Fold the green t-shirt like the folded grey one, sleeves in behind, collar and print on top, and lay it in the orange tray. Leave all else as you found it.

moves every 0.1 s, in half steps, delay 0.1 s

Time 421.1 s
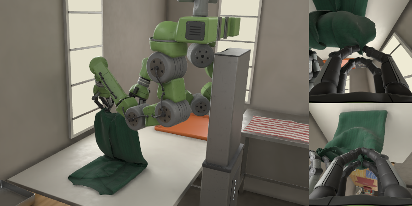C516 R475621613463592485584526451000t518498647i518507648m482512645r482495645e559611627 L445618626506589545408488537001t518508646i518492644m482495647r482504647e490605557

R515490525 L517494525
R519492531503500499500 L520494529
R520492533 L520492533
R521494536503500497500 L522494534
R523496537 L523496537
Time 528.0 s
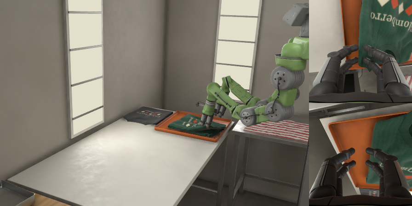C516 R621674792489597520448512415024t519480647i518520646m482520647r482480647e678641728 L587671727492597522545484588012t519514647i518487647m482488646r482513647e634631651

R486464492509500509500 L497458512508500512500t500501500m500497500
R484464491510500511500 L499458513507500514500
R481464489509500513500 L499456513509500515500
R481464485509500515500 L498458514510500516500
R478464481507500514500 L500458515510502516500
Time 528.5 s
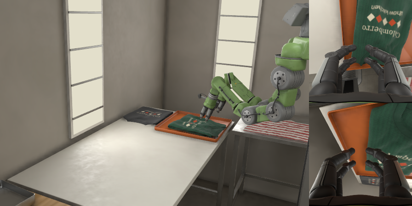C516 R616665791480594529446514417024t519480647i518520646m482520647r482480647e679641725 L586660731480594529547483587020t519518647i518482647m482482646r482518647e636630652

R476464480509500515500 L501456516509502515500
R474464479509500515500 L501456518509500513500
R473464477509500515500 L498454519511500514500
R474466479508500512500 L501458518509500513500
R485478484505500509500 L500472509507500510500
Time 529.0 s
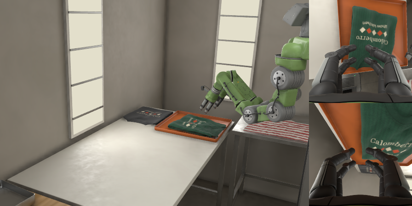C516 R609656786468588536444513418024t519480647i518520646m482520647r482480647e679642722 L585649736468587537550482585020t519518647i518482647m482482646r482518647e638629653

R494490493
hold
hold
hold
hold
R489502499498500499500t500495500i500505500m500505500r500495500 L503506497496502498500t500505500i500494500m500495500r500505500
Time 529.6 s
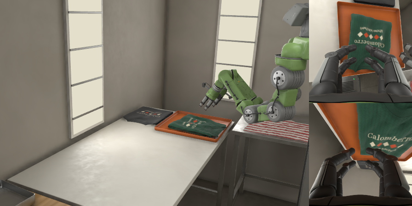C516 R607653785464586537444512418024t519480647i518520646m482520647r482480647e679643722 L585645738465585539550482585020t519518647i518482647m482482646r482518647e638629653

R476506500t500489500i500511500m500511500r500489500 L503514497495502496500t500511500i500489500m500489500r500511500
R466508502496500498500t500484500i500516500m500516500r500484500 L501520498494502495500t500512500i500488500m500488500r500512500
R463510503496502498500t500482500i500518500m500518500r500482500 L501524498493502492500t500508500
R461512504496502498500t500482500i500519500m500519500r500481500 L501526498491502491500m500496500
R457516502496502498500 L502528496491504491500
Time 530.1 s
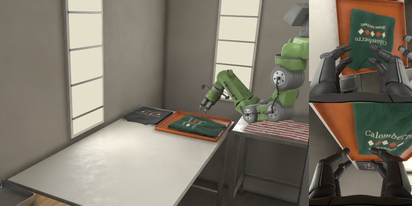C516 R600655785466587535444511418054t519464647i518535647m482535647r482465647e674641724 L585650738469588536551484585043t519530647i518471647m482471647r482529647e638629654

R457518502495502497500 L503532497491504491500
R456522504494502499500 L503536497492504490500
R454524503494502499500 L503538497490504489500
R457528502495502497500 L503540499489504491500
R459530503495502497500 L503542499487502490500
